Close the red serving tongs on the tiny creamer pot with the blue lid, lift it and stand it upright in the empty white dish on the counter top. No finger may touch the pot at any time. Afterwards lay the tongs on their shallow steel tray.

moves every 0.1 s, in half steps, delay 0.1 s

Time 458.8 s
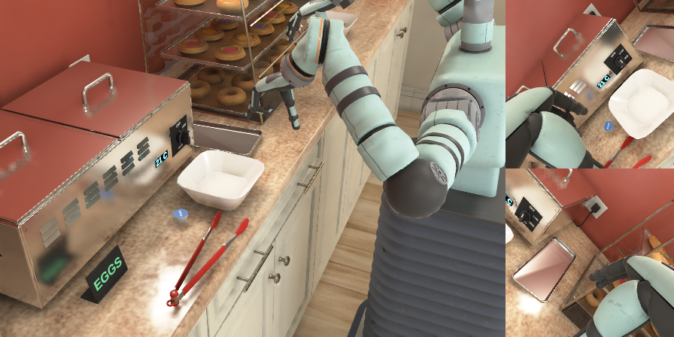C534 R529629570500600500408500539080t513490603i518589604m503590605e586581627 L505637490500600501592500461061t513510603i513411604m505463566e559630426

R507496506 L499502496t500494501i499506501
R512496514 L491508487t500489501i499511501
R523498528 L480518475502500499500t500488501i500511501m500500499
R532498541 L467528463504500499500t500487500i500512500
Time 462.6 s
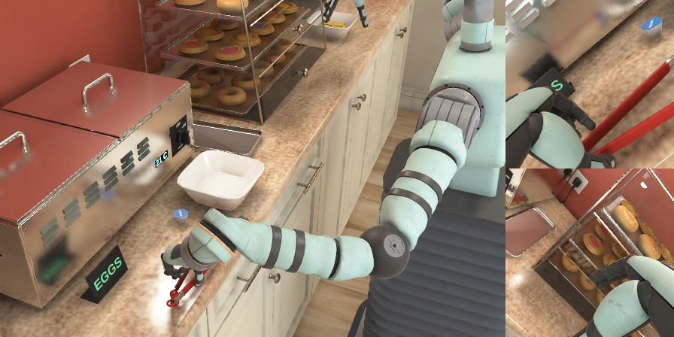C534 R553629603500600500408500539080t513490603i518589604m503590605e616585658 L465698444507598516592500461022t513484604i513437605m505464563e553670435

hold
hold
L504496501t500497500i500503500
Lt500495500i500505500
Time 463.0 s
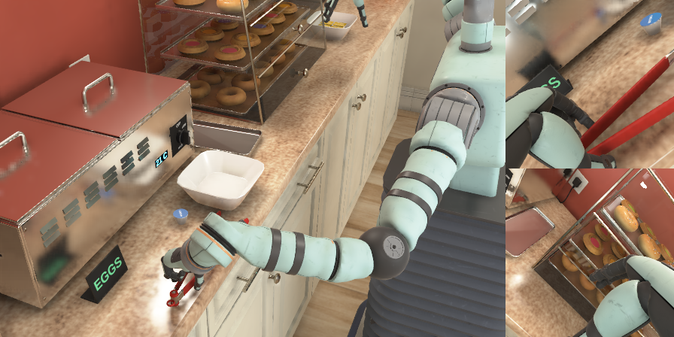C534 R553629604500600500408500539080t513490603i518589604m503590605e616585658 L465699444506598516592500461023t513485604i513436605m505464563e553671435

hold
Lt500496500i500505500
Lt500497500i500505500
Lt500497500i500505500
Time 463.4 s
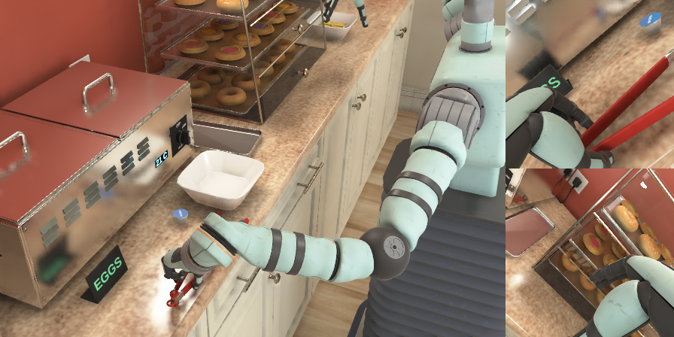C534 R553629603500600500408500539080t513490603i518589604m503590605e616585658 L465699444506598516592500461016t513480604i513441605m505464563e553671435

Lt500496500i500501500
Lt500497499i500503499m500500499
Lt500493499i501507498m500500498
Lt500492498i501511497m500500497
hold
Lt500491498m500500497
Lt501490498m500500497
hold
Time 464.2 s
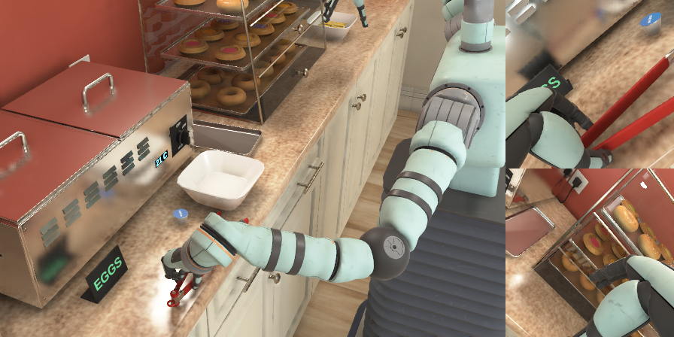C534 R553629603500600500408500539080t513490603i518589604m503590605e616585658 L465699444507598516592500461012t513479604i513445605m505463560e553671435

Lm500500497
L502494501
L503482503
L503468503m500500498
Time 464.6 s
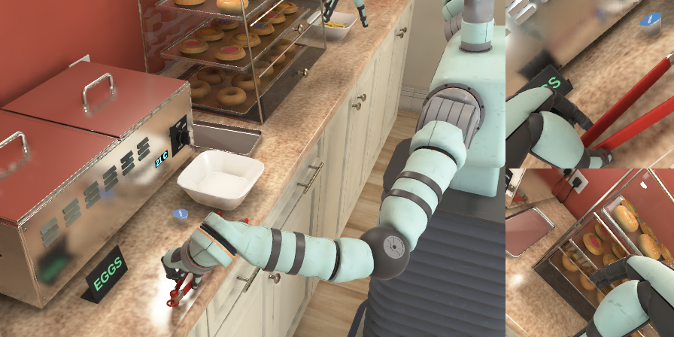C534 R553629603500600500408500539080t513490603i518589604m503590605e616585658 L465699444507598516592500461012t513478604i513445605m505463556e553671435

L505446504
L507424506498500499500e490468493
L505410510m500499498e488458492
L507404512495500503500
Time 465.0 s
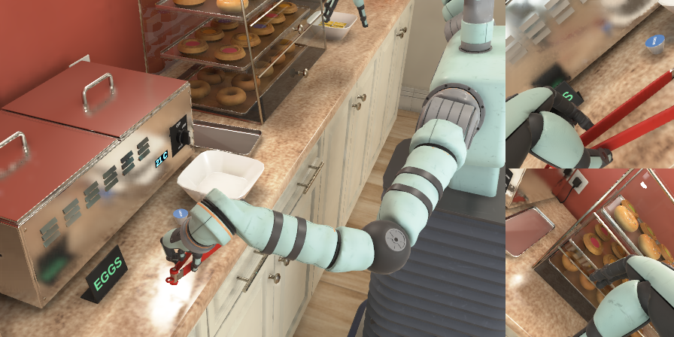C534 R553629603500600500408500539080t513490603i518589604m503590605e616585658 L465686445507599515592500461011t513478604i513445605m505463554e552666433

L508400515491500503500
L507400519488500505500
L500402521486500506500
L492402520486500506500
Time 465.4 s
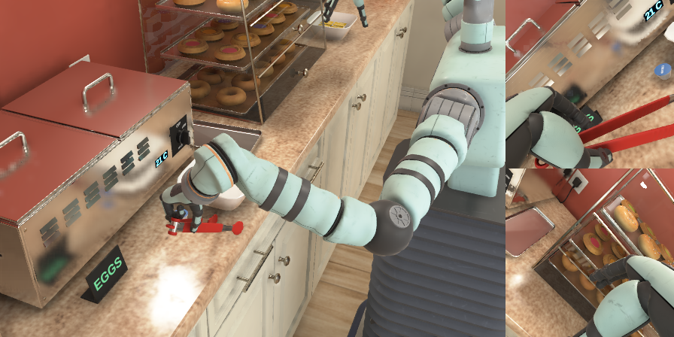C534 R554629603500600500408500539080t513490603i518589604m503590605e616585658 L466665449504600507592499461012t513478604i512445605m505462553e551653431

L481406521488500505500
L470412524490500505500e460446530
L451432529494500505500e437464548
L437454537497500503500e427482563
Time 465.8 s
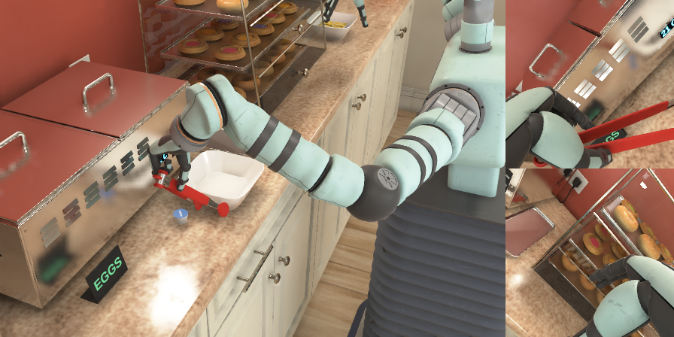C534 R554629604500600500408500539080t513490603i518589604m503590605e616586658 L459646453500600498592499461012t512478604i512445605m505462553e544638434

L431472542
R504498501 L435488543499502502500
L454492534
L474496524
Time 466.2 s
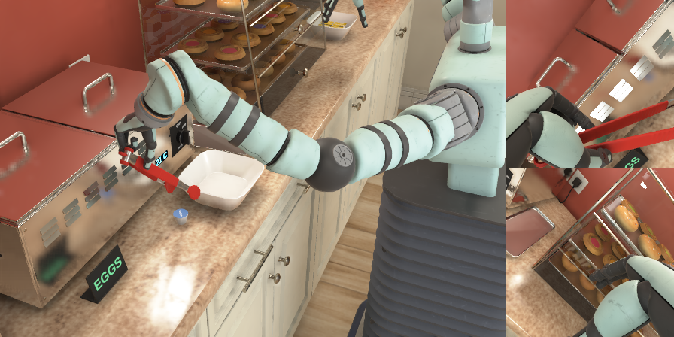C534 R553629603500600500408500539080t513490603i518589604m503590605e616585658 L445641461500600497592499461012t512478604i512445605m505462553e529635449

L490496512
L499496504499500502500
hold
hold
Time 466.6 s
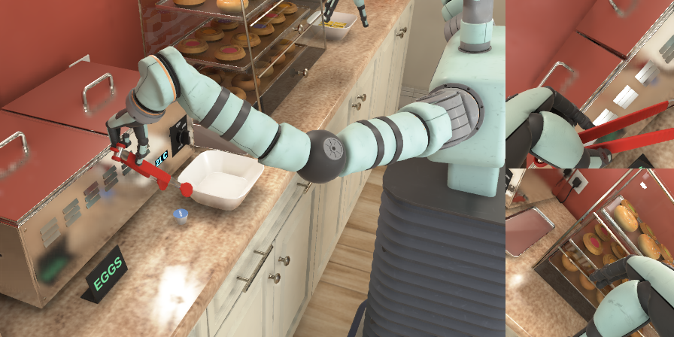C534 R554629603500600500408500539080t513490603i518589604m503590605e616585658 L442641463499600496592499461012t512478604i512445605m505462553e525634454

hold
hold
L506508502
L508522502
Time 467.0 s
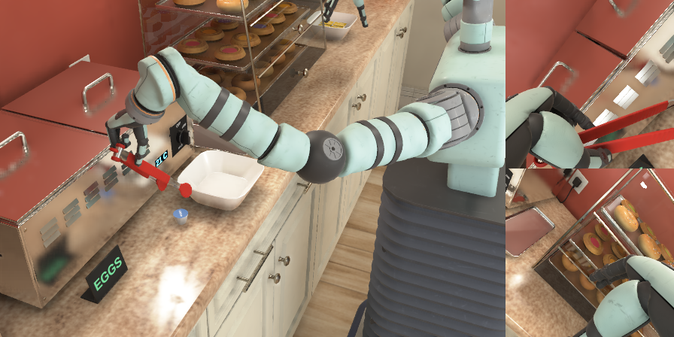C534 R553629604500600500408500539080t513490603i518589604m503590605e616585658 L441642463499600496592499461012t512478604i512445605m505462553e525634454

L508540502502500501500
L508552502
L506548502
L506538502
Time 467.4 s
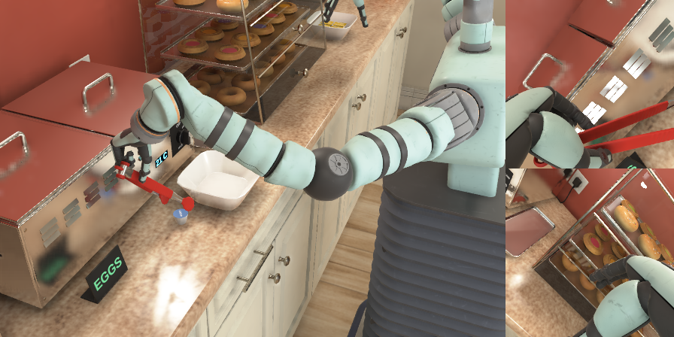C534 R554629603500600500408500539080t513490603i518589604m503590605e616585658 L442652463499600497592500461012t512478604i512445605m505462553e528640450

L505528504
L504520501
L504508501
hold
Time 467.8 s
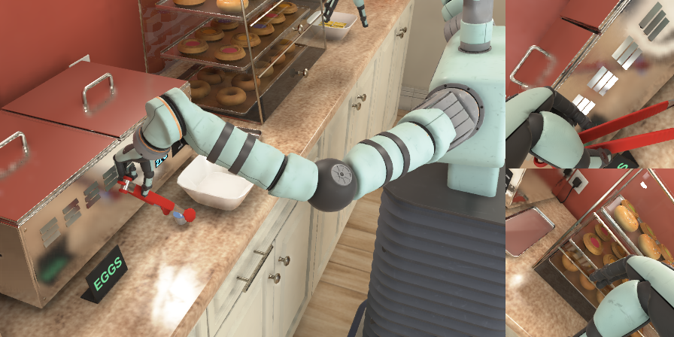C534 R554629603500600500408500539080t513490603i518589604m503590605e616585658 L442659463499600497592500461012t512478604i512445605m505462553e530644447

hold
Lt502488497i502511497
Lt502481494i503518494m500500501
Lt503478492i504521492
Lt503478492i504522492
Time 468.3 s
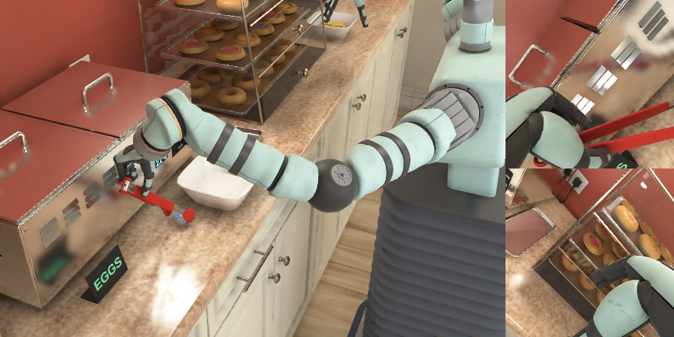C534 R554629603500600500408500539080t513490603i518589604m503590605e616585658 L442659463499600497592500461011t512477604i513445605m505462553e530644447

Lm500500499
Lm500500499
Lt503478492
Li497518492
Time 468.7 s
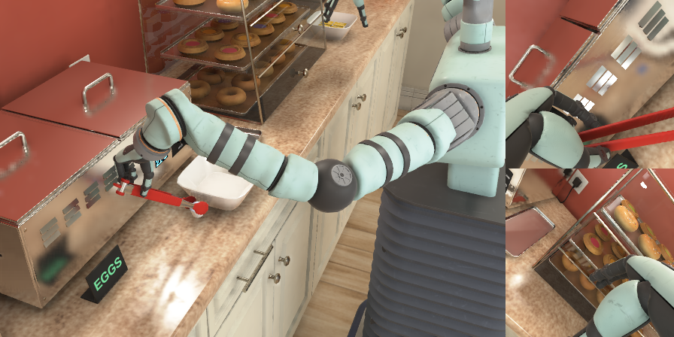C534 R554629603500600500408500539080t513490603i518589604m503590605e616585658 L442659463499600497592500461008t513475604i519449605m505462553e530644447

hold
Lt505477491
hold
L504488501
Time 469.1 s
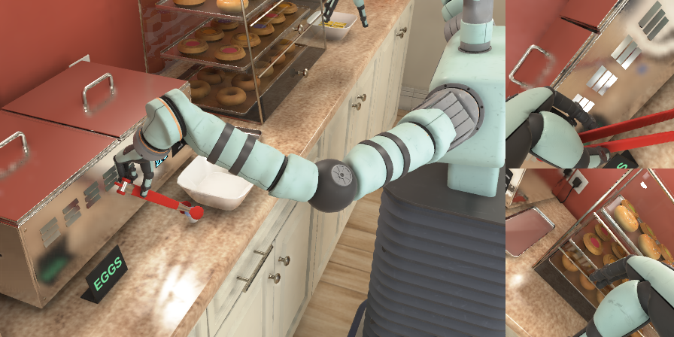C534 R554629603500600500408500539080t513490603i518589604m503590605e616585658 L442659463499600497592500461008t512476604i517449605m505462552e530644447

L504474501t506477491
L504454501
L504432501
L512418508500496500500
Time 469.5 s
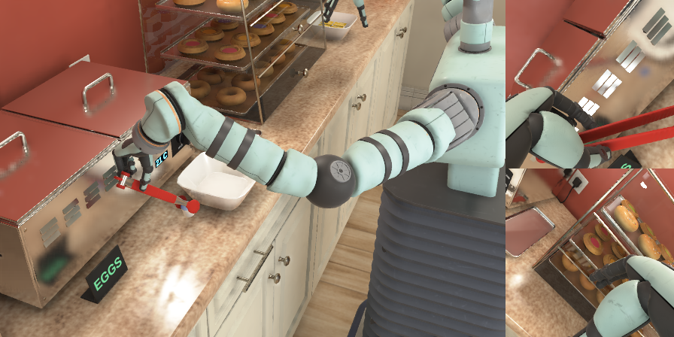C534 R553629603500600500408500539080t513490603i518589604m503590605e616585658 L442656463499600497592500461008t513475604i516448605m505462552e529642448

L526416516500490500500
L546432527502482501500
L568466537502472501500
L581490543500466500500
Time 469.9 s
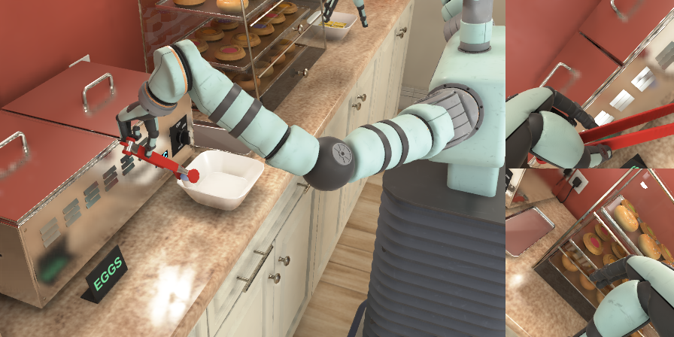C534 R553629604500600500408500539080t513490603i518589604m503590605e616585658 L447638467499600497595500468008t515475604i516448605m505462552e530634448

L582496546500464500500
L581498550502464499500
L583498550502464499500
L580500547502466499500t505478491
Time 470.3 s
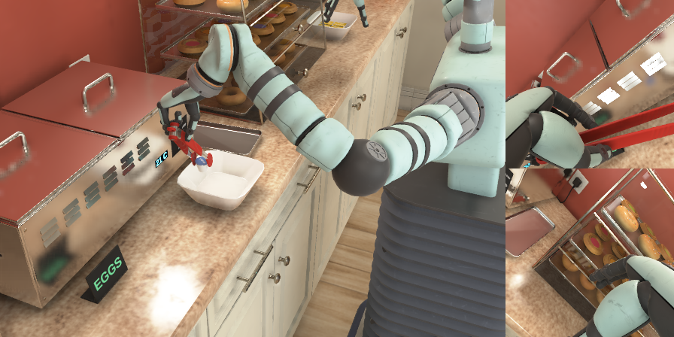C534 R554629603500600500408500539080t513490603i518589604m503590605e616585658 L465637476499600496600501495008t515475604i516448605m505462552e541628438

L573504543502472499500
L559510532501480498500
L540514520
L524512511502498499500
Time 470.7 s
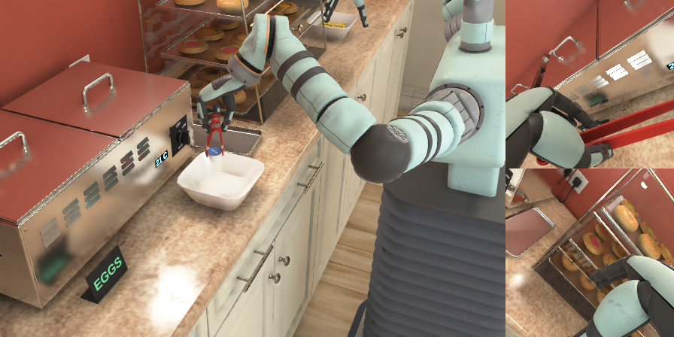C534 R554629604500600500408500539080t513490603i518589604m503590605e616585658 L480639485500600496599501517007t516475604i516448605m505462552e547621436

L511504505
hold
hold
L505506497
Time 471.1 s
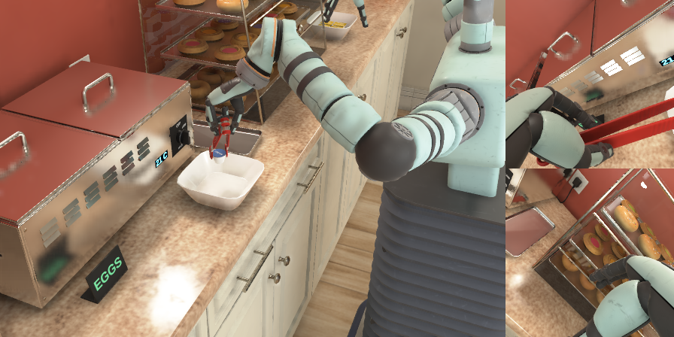C534 R554629603500600500408500539080t513490603i518589604m503590605e616585658 L482641487500600496598500518007t517475604i516447605m505462552e548620435

L507520492
L507536485
L508546481502500499500
L508542488
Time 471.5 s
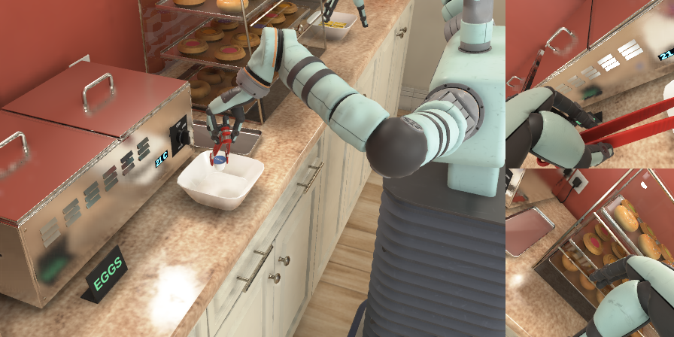C534 R554629603500600500408500539080t513490603i518589604m503590605e616585658 L483647485500600496598500518007t517475604i516447605m505462552e553616434

L505532497
L502522501
L502516501
hold
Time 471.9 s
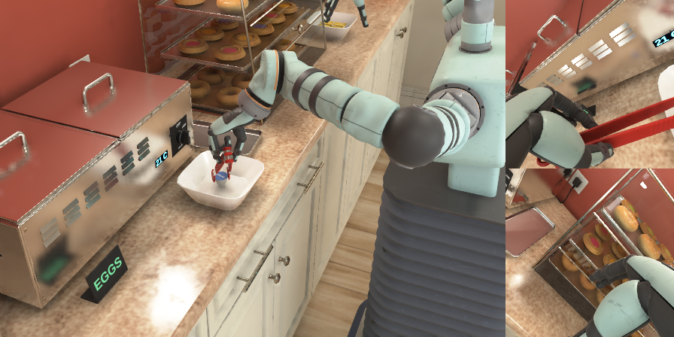C534 R554629603500600500408500539080t513490603i518589604m503590605e616585658 L483655483501600497598499518007t517474604i516447605m505462552e557612433

L504498501
Lt502479492i500521491
hold
hold
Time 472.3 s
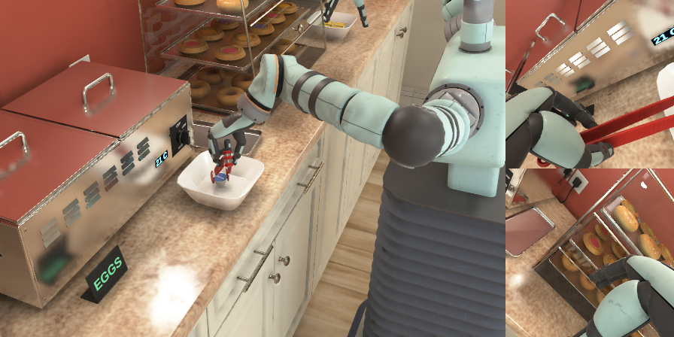C534 R554629603500600500408500539080t513490603i518589604m503590605e616585658 L483656483501600497598499518007t517475604i517447605m505462552e557612433

Li495521490
Lt504483494i492517493
Lt505486496i493513495
Lt504489497i498509497
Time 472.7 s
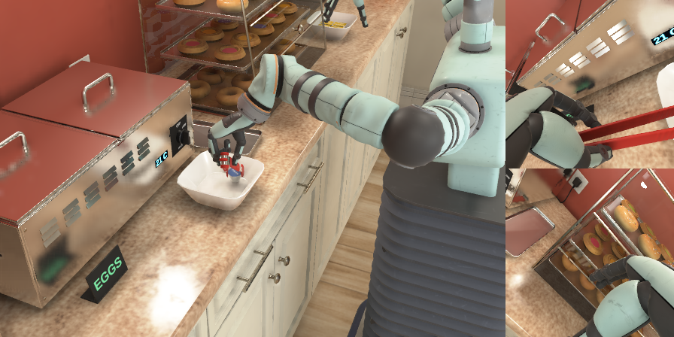C534 R553629603500600500408500539080t513490603i518589604m503590605e616585658 L483657483501600497598499518008t515475604i520448605m505462552e557612433

Lt500491498i501507498
Lt497493498i501506498
Lt496493498i500505498
Lt497493498i501506498m500500501
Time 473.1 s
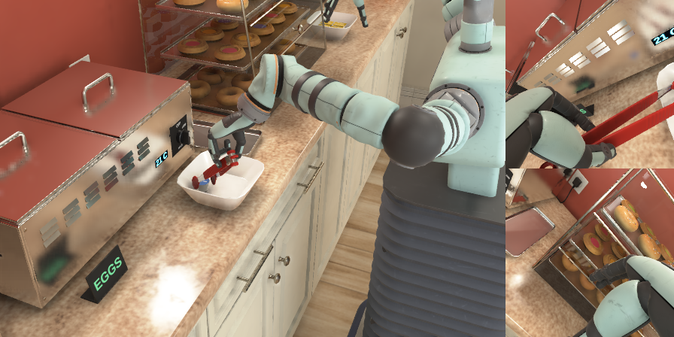C534 R554629603500600500408500539080t513490603i518589604m503590605e616585658 L483656483501600497598499518010t518476605i513446605m505462552e557612433

Lt497494498
Lt497494499i501506499
L504494501t496493498i501508498m500500501
L500482500t497491498i501509498
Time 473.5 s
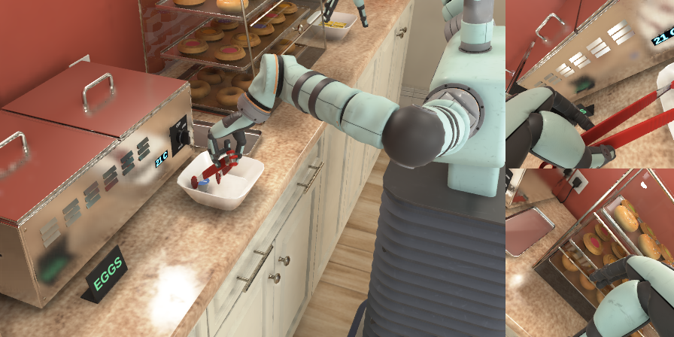C534 R554629603500600500408500539080t513490603i518589604m503590605e616585658 L483656483501600497598499518012t517478605i512445605m505462553e557612433

L496468499
L498446501
L502432509499496502500t500490497
L511446539501486502500
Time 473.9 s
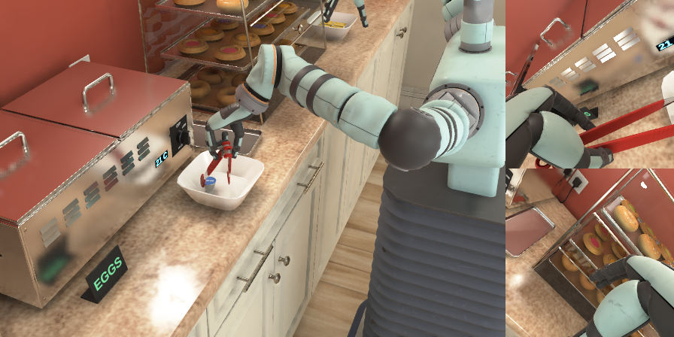C534 R554629603500600500408500539080t513490603i518589604m503590605e616585658 L482650483501600497598499518012t513478605i512445606m506462553e555614433

L520470573502476501500
L520486592501472502500
L522494601503472505500
L526498600503472505500e440466574
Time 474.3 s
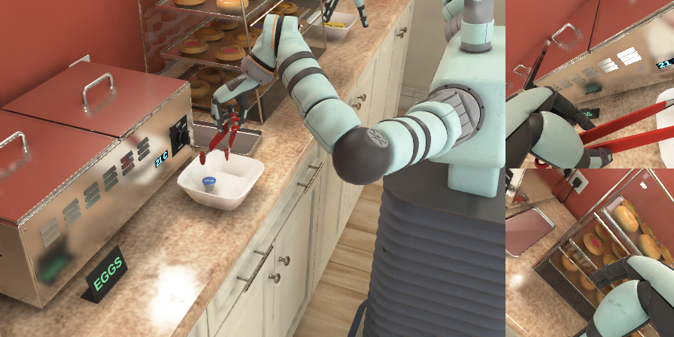C534 R553629603500600500408500539080t513490603i518589604m503590605e615585658 L485643496501600499594500533012t513478604i512445606m506462553e538624442

L527498596505470504500e456440577
L528498594505470504500e466426584
L526500594505470504500e476418593
L526500595506470502500e498394604
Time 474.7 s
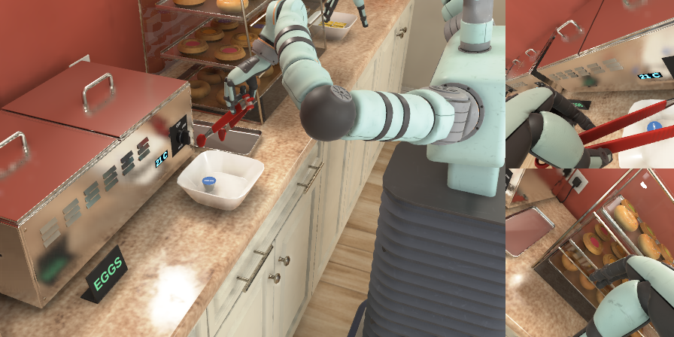C534 R554629604500600500408500539080t513490603i518589604m503590605e616585658 L490644518498600500585501553012t513478604i512445606m506462553e527613459

L526500595506470502500e523376618
L524498593505470504500e542382630
L523496589505470504500e551404635
L521496582505472506500e551434628
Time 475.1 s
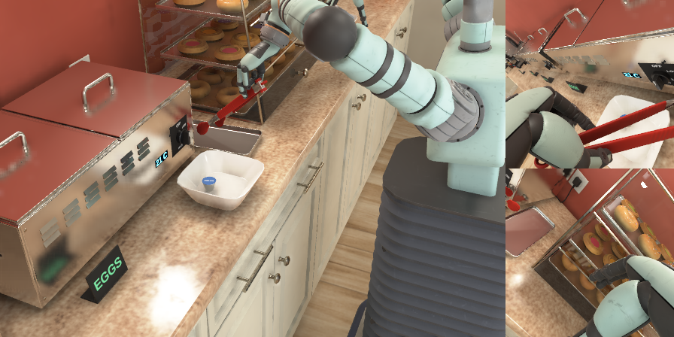C534 R553629604500600500408500539080t513490603i518589604m503590605e616585658 L495645540497600502570501571012t513478604i512445606m506462553e531587485

L518496572505476506500e547460614
L513498552503482503500e533482583
L511498533502490501500e520494552
L507498512502496501500
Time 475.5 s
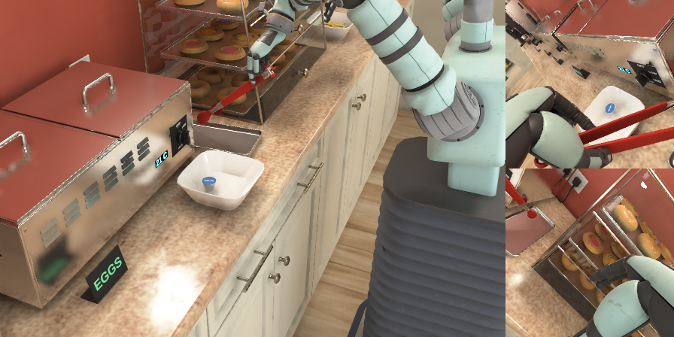C534 R554629604500600500408500539080t513490603i518589604m503590605e616585658 L499645556493600503555501584012t513478604i512445606m506462553e542577509

hold
L501496496
hold
L500498500
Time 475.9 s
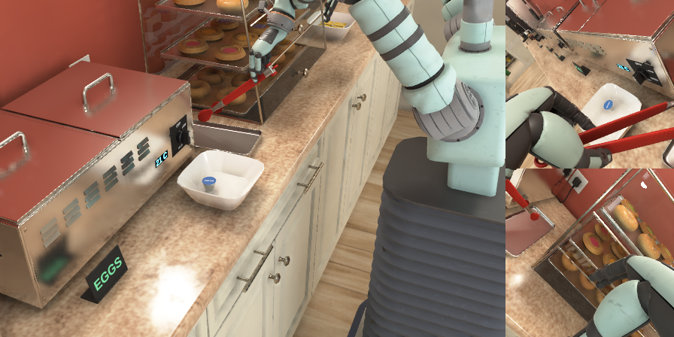C534 R554629604500600500408500539080t513490603i518589604m503590605e616585658 L499646558493600504553500585012t512478604i512445606m506462553e543576512

L491502503
L477510506
L459520513
L444528519
